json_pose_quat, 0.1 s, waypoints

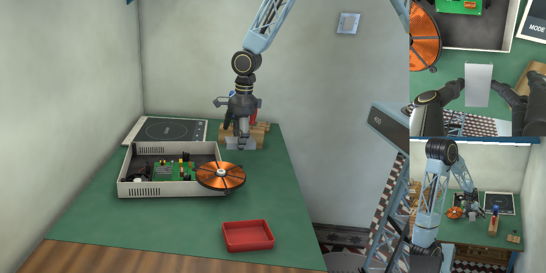R 565 -188 111, 0 0 -100, 12 -99 0, 51, tips 0 -38 176, 30 109 169, 0 36 178, -30 109 168. Base. Camera 685 741 557, 0 -90 -43, -100 -2 4
{"arm": {"position": [0.565, -0.188, 0.111], "rotation": [0.000, -0.998, -0.059, -0.001], "gripper": 0.051, "thumb": [0.000, -0.038, 0.176], "index": [0.030, 0.109, 0.169], "middle": [0.000, 0.036, 0.178], "ring": [-0.030, 0.109, 0.168]}, "base": [0.000, 0.000, 0.000]}

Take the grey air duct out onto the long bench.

{"arm": {"position": [0.561, -0.190, 0.057], "rotation": [-0.003, -0.998, -0.060, -0.001], "gripper": 0.037, "thumb": [0.000, -0.034, 0.175], "index": [0.030, 0.108, 0.169], "middle": [0.000, 0.030, 0.177], "ring": [-0.030, 0.109, 0.169]}}
